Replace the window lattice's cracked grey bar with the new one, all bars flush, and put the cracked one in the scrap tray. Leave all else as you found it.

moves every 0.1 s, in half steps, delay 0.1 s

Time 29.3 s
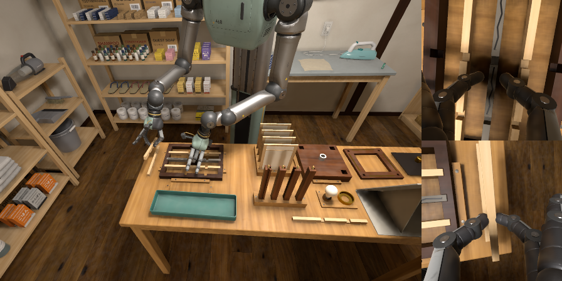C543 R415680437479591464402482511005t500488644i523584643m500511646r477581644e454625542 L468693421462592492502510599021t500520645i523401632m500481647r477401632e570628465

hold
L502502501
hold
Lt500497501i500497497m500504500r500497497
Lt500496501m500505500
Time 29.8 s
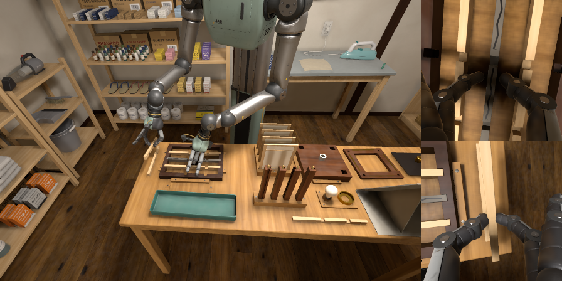C543 R415680437479591464402482511005t500488644i523584643m500511646r477581644e454625542 L468695420462592492502510599021t500520645i523401632m500481647r477401632e570628465

Lt500495500m500506500
Lt500494500m500506500
Lt500494500i500496496m500506500r500496496
Lt500495500m500503500
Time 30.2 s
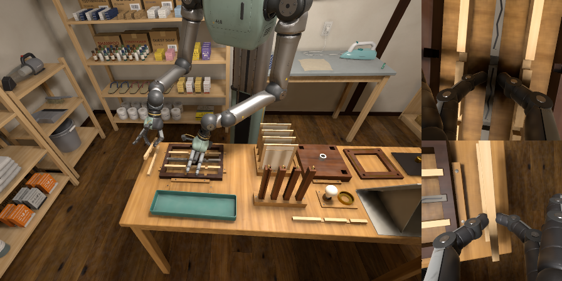C543 R415680437479591464402482511005t500488644i523584643m500511646r477581644e454625542 L468695420462592492502510599010t500515645i523402633m500487647r477402633e570628465

Lt500495498i500496497m500509496r500496497
Lt500485493i500499499m500524487r500499499
Lt500477486i500502502m500536476r500502502
Lt500475485i500506505m500538474r500506505
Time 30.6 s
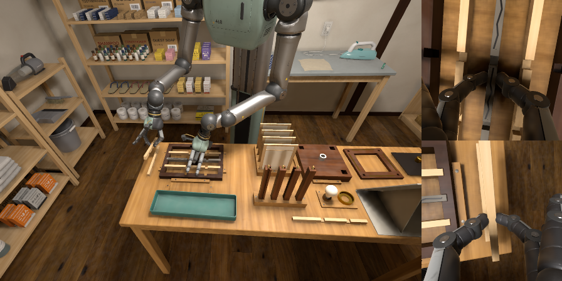C543 R415680437479591464402482511005t500488644i523584643m500511646r477581644e454625542 L468695420462592492502510599006t500513645i523401632m500489646r477401632e570628465

L502494501t500475486i500506505m500538475r500506505
L502484501i500506505r500506505
L502480501i500506504r500506505
L502478501
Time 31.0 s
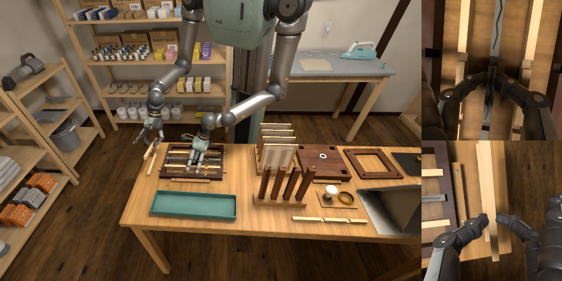C543 R415680437479591464402482511005t500488644i523584643m500511646r477581644e454625542 L468693420462592492502510599005t500512644i523407637m500489646r477407637e570628465

L502478501i500503502r500503502
L502480501i500504503
L502484501
Li500502501r500499499
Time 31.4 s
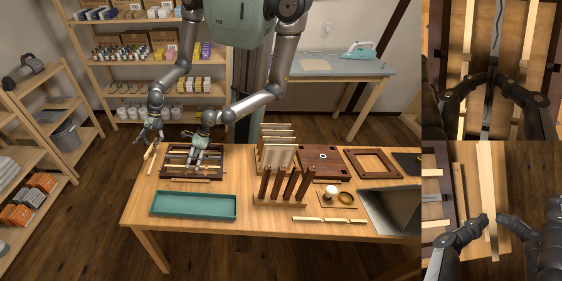C543 R415680437479591464402482511005t500488644i523584643m500511646r477581644e454625542 L468688420462592492502510599005t500512644i523412641m500489646r477413641e569628467

Li500499499
L502498501
hold
L501490498
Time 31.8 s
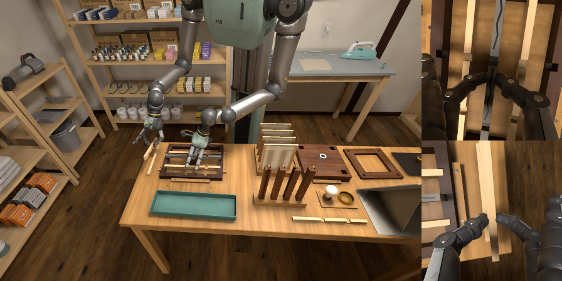C543 R415680437479591464402482511005t500488644i523584643m500511646r477581644e454625542 L468688420462592492502510599005t500512644i523416643m500489646r477415643e569628467

L501478496
L501470481
L502472460
L503478431
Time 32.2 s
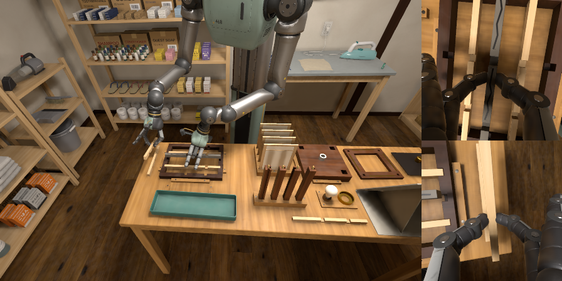C543 R415680437479591464402482511005t500488644i523584643m500511646r477581644e454625542 L468684417462592492502510599005t500512644i523416643m500489646r477416643e566628468

L504490399
L503496384501502498500e446486436
L505498375e450480419
L506498376
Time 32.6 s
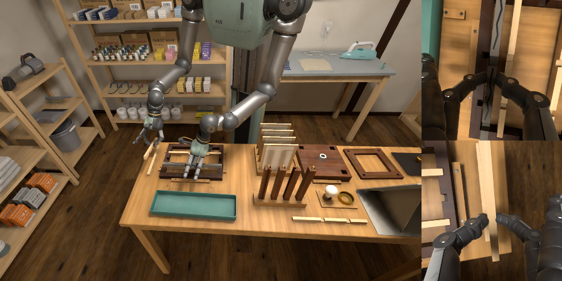C543 R415680437479591464402482511005t500488644i523584643m500511646r477581644e454625541 L469682395462592492503509599005t500512644i523416643m500489646r477416643e554625456

L507496379
L506496386497502500500
L507500396
L505508422
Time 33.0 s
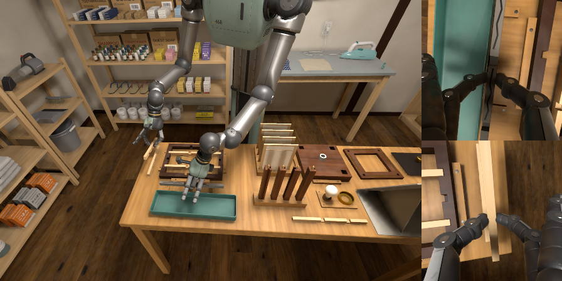C543 R415680436479591464402482511005t500488644i523584643m500511646r477581644e454625542 L470682369462592493504510599005t500512644i523416643m500489646r477416643e548618437

L505516449
L504522474
L502528487
L502532494
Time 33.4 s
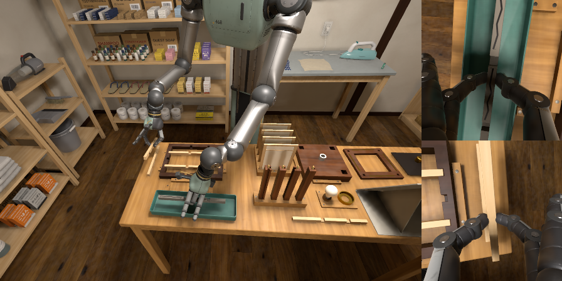C543 R416680436479591464402482511005t500488644i523584643m500511646r477581644e454625542 L470686359462592493504510599005t500512644i523416643m500489646r477416643e547613429

L502534497500500500500
L503530500t500487494i500497499m500521489r500498499
L502522501t500501500i500499500m500501500r500499500
L502512504m500499500
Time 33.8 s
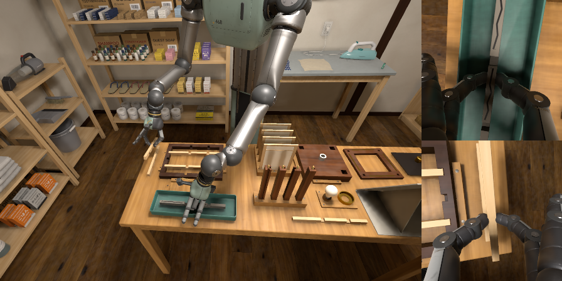C543 R415680436479591464402482511005t500488644i523584643m500511646r477581644e454625542 L470694358462592493504509599006t500512644i523415643m500489646r477416643e546611427

L500502503i500502501
Lt500500499r500501500
Lt500501500i500501501m500500499r500499500
Lt500504500i500496498m500496499r500498499
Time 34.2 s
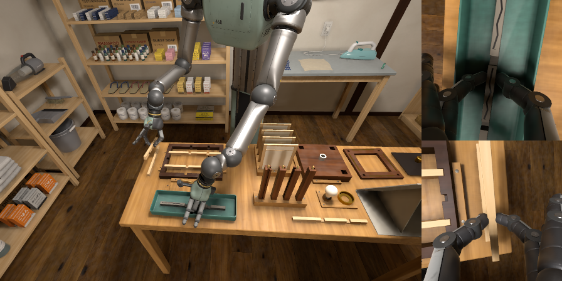C543 R416680437479591464402482511005t500488644i523584643m500511646r477581644e454625542 L470695358462592493504510599010t500514644i523417643m500487647r477416643e546611427

Lt500505500r500499500
Lr500498499
Rm500463475 L501498506t500504500m500499500
hold
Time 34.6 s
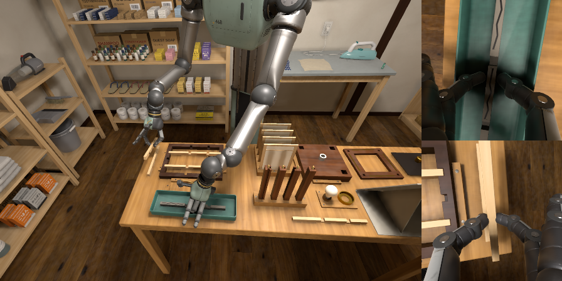C543 R415680436479591464402482511005t500488644i523584643m500511646r477581644e454625542 L470695358462592493504510599017t500518644i523413641m500483646r477414642e546611427

hold
hold
L502484501
L502468501t500500501
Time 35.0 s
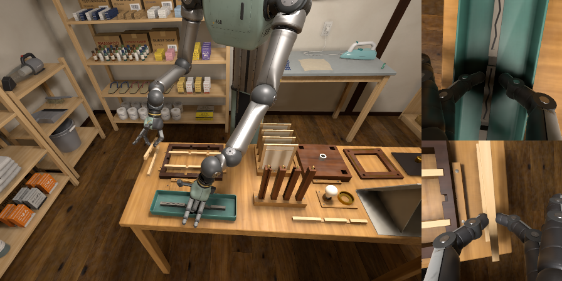C543 R415680436479591464402482511005t500488644i523584643m500511646r477581644e454625542 L470695359462592493504509599018t500519644i523413641m500483646r477413641e546612427

L510458497497500498500t500499501i500494496r500494496
L520458490494500495500t500501501i500490493m500498501
L542464473486500492500i500493495r500489492
L563472462479498487500i500491492r500493495
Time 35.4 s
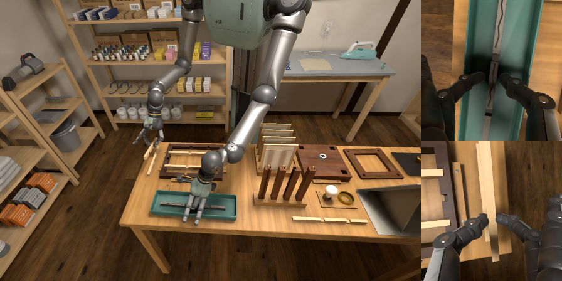C543 R415680437479591464402482511005t500488644i523584643m500511646r477581644e454625542 L473687357464593489505513599019t500520645i523407637m500482646r477408638e550615429

L581476450477498483500i500492493m500499500
L593474444476498482500r500496496
L598476443477498483500r500495495e569500481
L604478442479498485500e568496478
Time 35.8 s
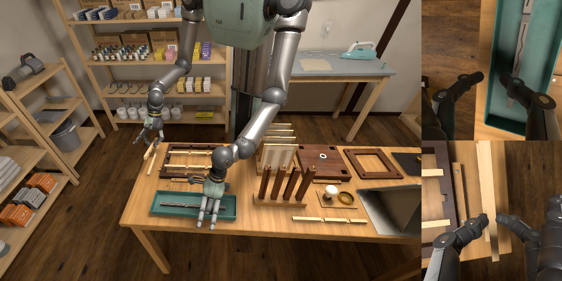C543 R416680436479591464402482510005t500488644i523584643m500511646r477581644e454625542 L492681345476593473506530595021t500520645i523399630m500481647r477402633e564617428

L606482443485498487500i500499499r500496497e560492479
L608486447489498487500
L609490449493496490500
L611494453498496493500
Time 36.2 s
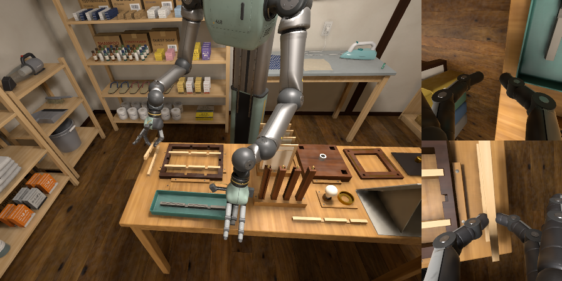C543 R416680436479591464402482511005t500488644i523584643m500511646r477581644e454625542 L515678332486592463508539592021t500520645i523398629m500481647r477397629e577615425

L615498460502498494500
L617500469505498496500
L623504478510498497500
L621508490513498499500e536480482
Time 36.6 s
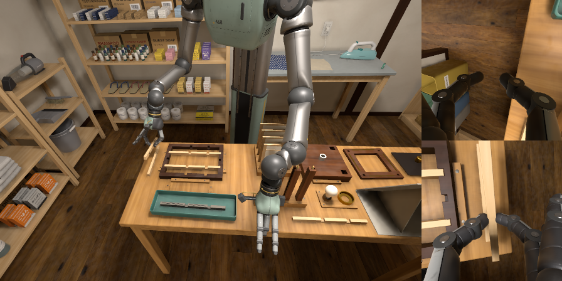C543 R416680436479591464402482511005t500488644i523584643m500511646r477581644e454625542 L540678324490593464507536593021t500520645i523398629m500481647r477397629e585613422

L621512504515498503500
L620512516515500506500
L616516530516500509500
L611516541517500510500
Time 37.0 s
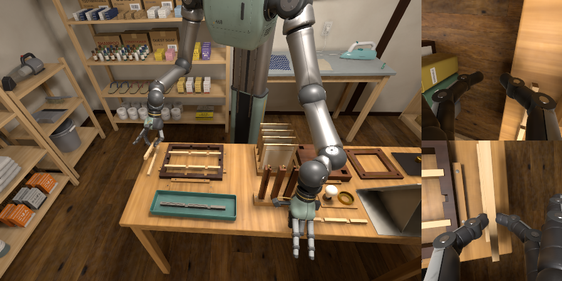C543 R416680436479591464402482510005t500488644i523584643m500511646r477581644e454625542 L567681326486596475506526596021t500520645i523398629m500481647r477397629e594609421

L601518549517500510500
L592516550516498509500
L573514549512498507500
L556510538510500507500
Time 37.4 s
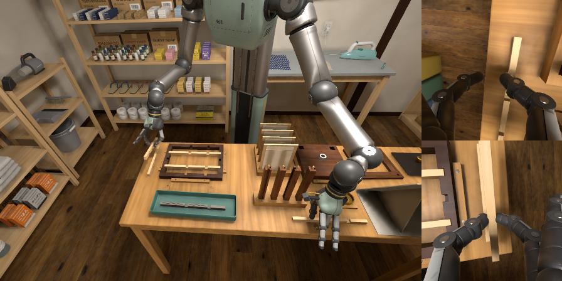C543 R416680436479591464402481511005t500488644i523584643m500511646r477581644e454625542 L588686336479597486503515599021t500520645i523398629m500481647r477397629e603607422

L540510529508500506500
L525506520505500504500
L511502513
hold
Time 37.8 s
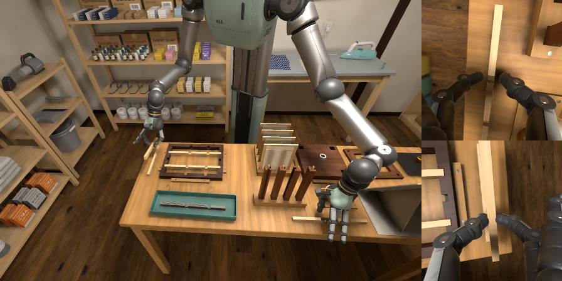C543 R416680436479591464402482511005t500488644i523584643m500511646r477581644e454625542 L595688342475596490503511599021t500520645i523398629m500481647r477397629e606605422

L500496503
hold
L499498502
L495506496
L490514493
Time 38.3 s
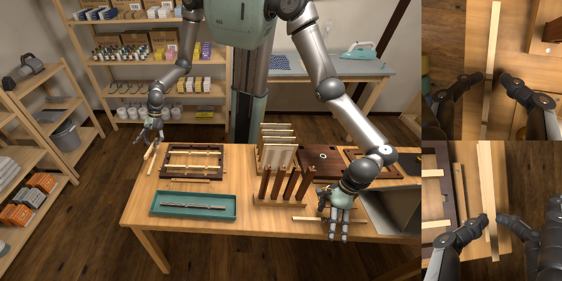C543 R416680436479591464402482511005t500488644i523584643m500511646r477581644e454625542 L595689341475596490503511599021t500520645i523398629m500481647r477397629e606605422

L492518494
L496516499
L499514502
L499514504
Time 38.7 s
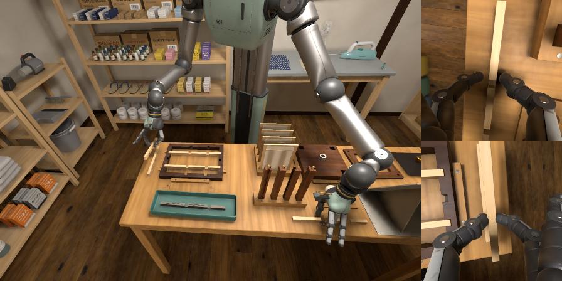C543 R416680436479591464402482510005t500488644i523584643m500511646r477581644e454625542 L594693340475596491503510599021t500520645i523398629m500481647r477397629e604604420

L500514503
L500514503
L499506502
hold
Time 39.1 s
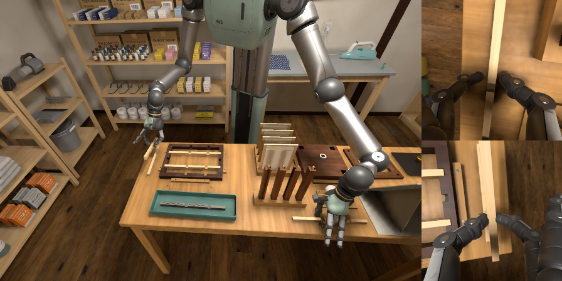C543 R416680437479591464402482511005t500488644i523584643m500511646r477581644e454625542 L594695340475596490503511599021t500520645i523398629m500481647r477397629e604604419

hold
Lt500498500m500502500
Lt500495500m500505500
Lm500505500
Lt500495500m500505500
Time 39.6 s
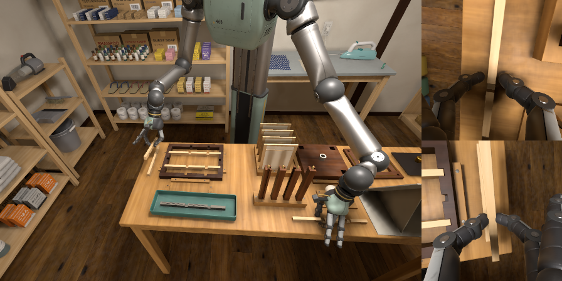C543 R416680436479591464402482511005t500488644i523584643m500511646r477581644e453625541 L594695340476597491503510599015t500517645i523398629m500484647r477397629e604604419

Lt500495500m500505500
Lt500495500m500505500
Lt500498500m500506500
Lt500492496i500502502m500515493r500502501
Lt500482491i500505504m500528484r500504504
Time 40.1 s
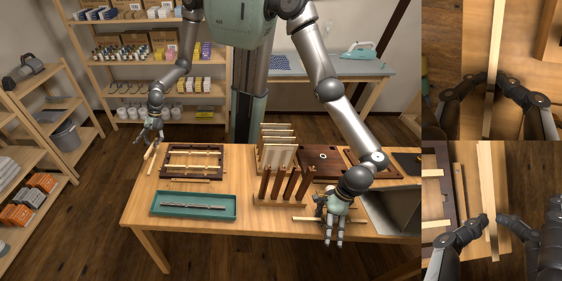C543 R416680436479591464402482511005t500488644i523584643m500511646r477581644e454625541 L594695340476596490503511599008t500514645i523398629m500489647r477398630e604604419

Lt500474485i500506505m500537474r500506505
Lt500475486i500506505m500536476r500506505
Lt500475487i500506505m500536476r500506505
Lt500480490i500507505m500530482r500506505
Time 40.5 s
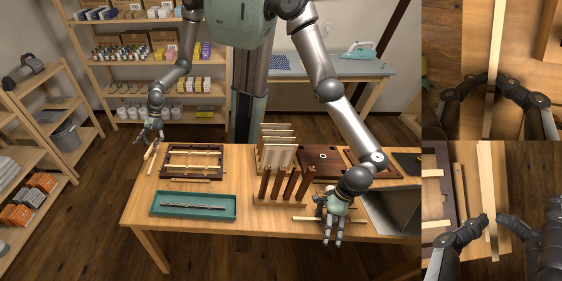C543 R416680436479591464402482511005t500488644i523584643m500511646r477581644e454625542 L594696340476596490503511599005t500513644i523405635m500490646r477404635e604604419

Lt500486494i500507505m500522489r500507505
Lt500489496i500507504m500518492r500506504
Li500507504
Li500507504m500518491r500504502
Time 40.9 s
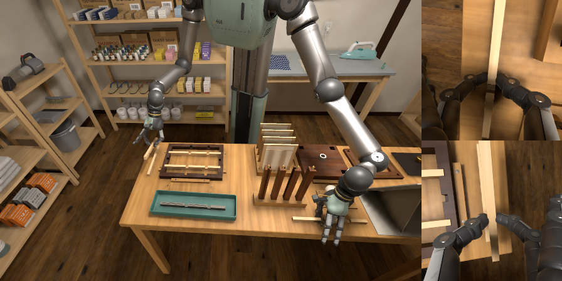C543 R416680436479591464402482511005t500488644i523584643m500511646r477581644e454625542 L594696340476596490503511599006t500513644i523413641m500489647r477411640e604604419

L499490504t500484493i500507504m500524487
L499476504t500482492i500506503m500528484r500504502
L488462496501500496500t500487495i500505502m500520490r500505503
L469454485505500486500t500489495m500518491r500505503
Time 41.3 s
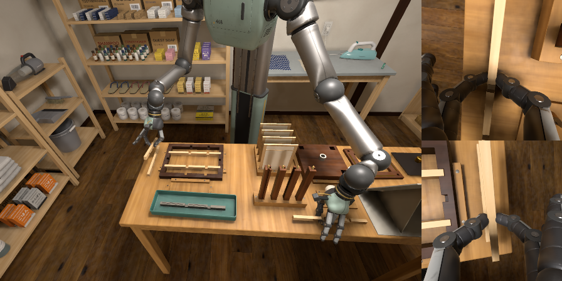C543 R416680436479591464402481511005t500488644i523584643m500511646r477581644e454625542 L593691339477597491503510599006t500513644i523421645m500490647r477416643e604605420

Rt500523488 L439456478505500479500i500502501
L410460477504500478500t500487495m500520490r500501500
R499500502 L390466484501500481500t500488495m500518491
L381468493498500489500
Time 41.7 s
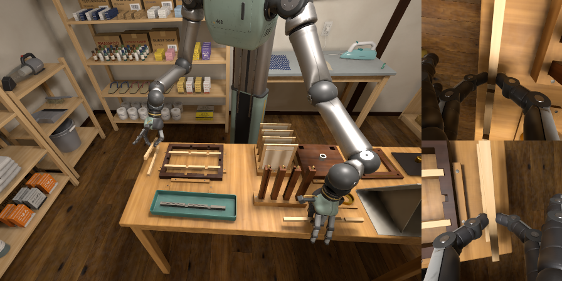C543 R416680436479591464402482511005t500488644i523584643m500511646r477581644e454625542 L576684334491599494504507600006t500513644i523422645m500489647r477419644e593605415

L379470503495500496500r500502501
L380472509493502500500
L378472515490502503500
L381474520491500506500
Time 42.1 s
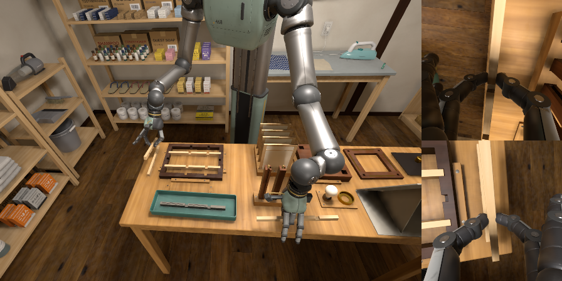C543 R416680436479591464402481510005t500488644i523585643m500511646r477581644e454625542 L549678335493599489505511599006t500513644i523423645m500489647r477421645e580610417

L381476524490500507500
L383476528489502509500
L382478536490502510500
L385480540492500511500
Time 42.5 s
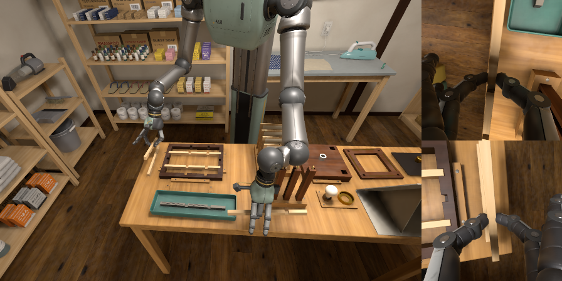C543 R416680436479591464402482511005t500488644i523585643m500511646r477581644e454625542 L523673340487597482505519598006t500513644i523423645m500489647r477421645e570614423

L387484546490500510500
L389486550490502510500
L392488557493502510500
L395490562493502510500
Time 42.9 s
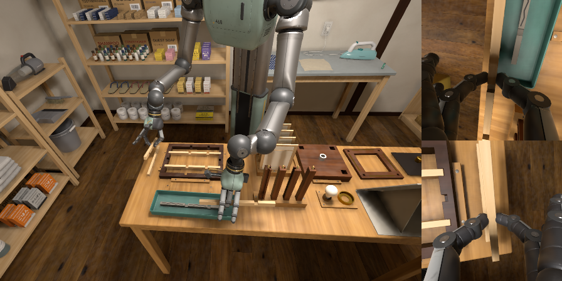C543 R416680436479591464402482511005t500488644i523585643m500511646r477581644e454625542 L499671350480595476504525597006t500513644i523423645m500489647r477421645e564617430

L400496573496502509500
L408500582498500506500
L416506592499500504500e486508519
L425512596502500504500
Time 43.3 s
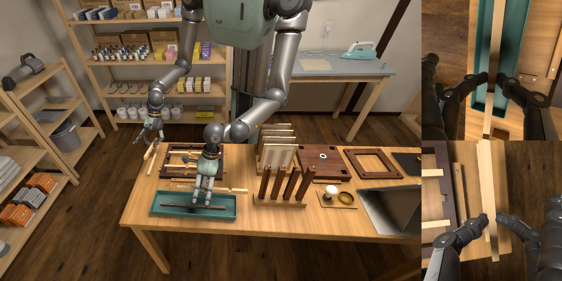C543 R415680436479591464402482511005t500488644i523585643m500511646r477581644e454625542 L478671367476593474503527596006t500513644i523423645m500489647r477421645e560620435

L437516600505500504500
L445520606507502500500
L454526610508502499500
L462530613510500497500
